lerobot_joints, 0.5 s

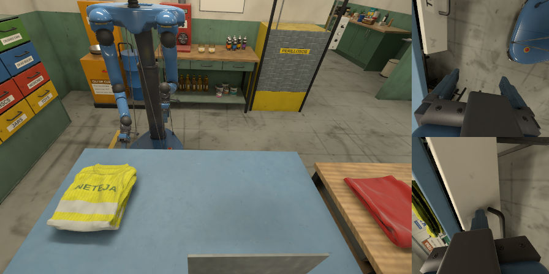R joints -21 4 73 -35 -30 135, 597 -84 729, 80 0 -60, -60 1 -80, 0. L joints -4 -13 131 -1 -106 -86, 378 196 867, 21 0 -98, -98 0 -21, 94. Torso joints 666. Base. Camera 1558 399 1690, -76 6 -65, 4 100 5
{"right_j1.pos": -21.1, "right_j2.pos": 4.1, "right_j3.pos": 72.6, "right_j4.pos": -34.9, "right_j5.pos": -30.0, "right_j6.pos": 134.7, "right_grip.pos": 0, "left_j1.pos": -4.2, "left_j2.pos": -12.9, "left_j3.pos": 131.0, "left_j4.pos": -0.7, "left_j5.pos": -105.9, "left_j6.pos": -86.1, "left_grip.pos": 100, "t1.pos": 665.7, "forward.pos": 0.0, "left.pos": 0.0, "turn_left.pos": 0.0}

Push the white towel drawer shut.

{"right_j1.pos": -20.4, "right_j2.pos": 6.4, "right_j3.pos": 69.9, "right_j4.pos": -35.4, "right_j5.pos": -28.7, "right_j6.pos": 134.7, "right_grip.pos": 0, "left_j1.pos": -4.2, "left_j2.pos": -12.8, "left_j3.pos": 130.8, "left_j4.pos": -0.7, "left_j5.pos": -105.9, "left_j6.pos": -86.1, "left_grip.pos": 100, "t1.pos": 665.8, "forward.pos": 0.0, "left.pos": 0.0, "turn_left.pos": 0.0}
